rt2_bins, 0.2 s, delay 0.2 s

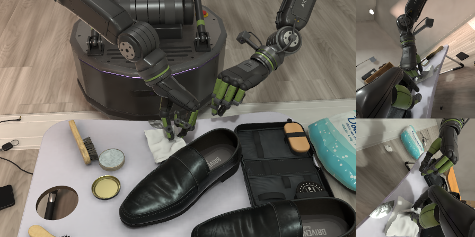R 549 51 282, 41 -17 -90, 1 98 -19, 0, tips 14 38 123, 16 56 125, 6 44 70, -10 40 61, -21 39 56. L 488 156 297, 35 -40 -85, -45 72 -53, 0, tips 15 -37 124, 16 -56 126, 6 -44 75, -10 -40 66, -22 -39 60. Camera 1152 13 883, -74 5 -67, 7 100 0

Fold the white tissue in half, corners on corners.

0 127 129 128 128 128 128 239 128 129 128 128 128 128 128 128 129 128 128 129 128 128 129 128 128 128 128 128 128 255 128 128 128 128 128 128 128 128 128 128 128 128 128 128 128
